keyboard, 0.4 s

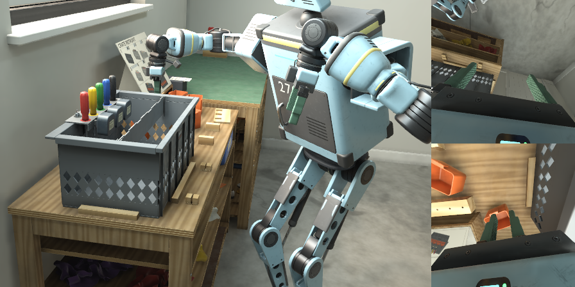R -212 498 1840, 1 100 2, -3 2 -100, 26. L 217 338 1136, -21 98 2, -9 0 -100, 110. Base. Camera 703, 2 36 93, 100 -5 0

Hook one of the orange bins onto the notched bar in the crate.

B -18 -55 6.1
